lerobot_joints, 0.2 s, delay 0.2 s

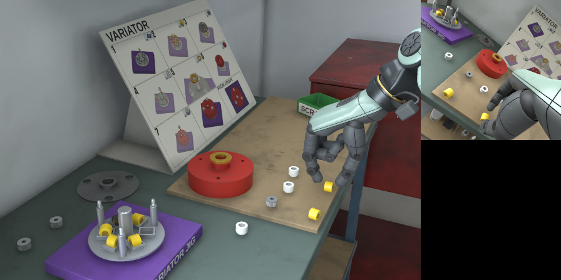R joints 58 4 101 32 -86 -57, 420 -318 841, 0 0 -100, 100 5 0, 9, tips 19 36 149, 21 77 150, 7 53 89, -13 49 79. Torso joints 706. Camera 238 451 1278, 44 -79 -43, -88 -48 0
{"j1.pos": 57.5, "j2.pos": 4.5, "j3.pos": 100.7, "j4.pos": 31.6, "j5.pos": -85.8, "j6.pos": -57.1, "grip.pos": 8, "thumb_x.pos": 19.2, "thumb_y.pos": 36.2, "thumb_z.pos": 148.6, "index_x.pos": 21.0, "index_y.pos": 76.6, "index_z.pos": 150.1, "middle_x.pos": 7.5, "middle_y.pos": 52.5, "middle_z.pos": 89.5, "ring_x.pos": -13.3, "ring_y.pos": 48.6, "ring_z.pos": 79.3, "t1.pos": 706.2}

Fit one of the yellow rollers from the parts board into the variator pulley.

{"j1.pos": 57.5, "j2.pos": 4.2, "j3.pos": 99.3, "j4.pos": 31.6, "j5.pos": -84.2, "j6.pos": -58.1, "grip.pos": 8, "thumb_x.pos": 19.4, "thumb_y.pos": 36.3, "thumb_z.pos": 148.6, "index_x.pos": 20.8, "index_y.pos": 76.8, "index_z.pos": 150.0, "middle_x.pos": 7.4, "middle_y.pos": 52.5, "middle_z.pos": 89.5, "ring_x.pos": -13.3, "ring_y.pos": 48.7, "ring_z.pos": 78.9, "t1.pos": 706.2}
